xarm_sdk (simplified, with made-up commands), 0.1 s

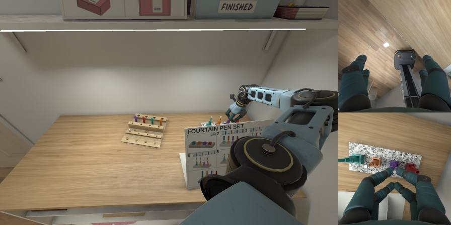R 236 -745 124, 12 -14 -98, -54 -84 6, 1, tips 19 -7 131, 19 10 130, -19 5 130, -19 -6 130. L 509 213 387, 0 0 -100, 0 -100 0, 112, tips 19 66 131, 19 -66 131, -19 -66 131, -19 66 131. Base. Head -46 41. Camera 111 -62 679, 52 -54 -66, -72 -70 0
right.set_servo_cartesian([236.0, -744.9, 124.5, 176.5, -10.0, -31.9])
right.set_gripper_position(7)
right.move_thumb(18.5, -7.4, 131.0)
right.move_index(18.6, 9.7, 129.9)
right.move_middle(-18.6, 4.6, 130.2)
right.move_ring(-18.6, -5.9, 130.1)
left.set_servo_cartesian([508.7, 213.2, 386.7, -180.0, 0.1, 0.0])
left.set_gripper_position(850)
left.move_thumb(18.6, 66.1, 131.0)
left.move_index(18.6, -66.1, 131.0)
left.move_middle(-18.6, -66.1, 131.0)
left.move_ring(-18.6, 66.1, 131.0)
base.move(0.0, 0.0, 0.0)
head.move(-45.8, 41.3)

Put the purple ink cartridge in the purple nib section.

right.set_servo_cartesian([236.0, -745.0, 123.6, 176.5, -9.9, -31.9])
right.set_gripper_position(0)
right.move_thumb(18.5, -6.0, 130.6)
right.move_index(18.6, 7.7, 128.9)
right.move_middle(-18.6, 2.7, 129.3)
right.move_ring(-18.6, -3.9, 129.1)
left.set_servo_cartesian([508.9, 212.9, 386.5, -180.0, 0.1, 0.0])
base.move(0.0, 0.1, 0.0)
head.move(-45.7, 41.3)
